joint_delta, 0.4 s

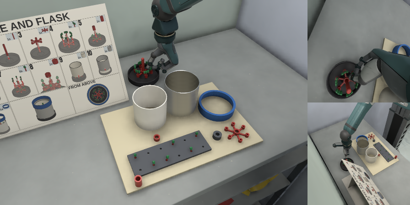R joints -8 82 47 53 130, 723 107 35, 31 51 -81, -44 -68 -59, 0, tips 21 25 125, 20 39 114, 6 40 63. Torso joints 817. Base. Camera 131 447 573, 61 -34 -72, -50 -87 -1

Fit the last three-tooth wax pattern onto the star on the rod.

R516553390559299501t500502500i500499499m500500500 B500500500
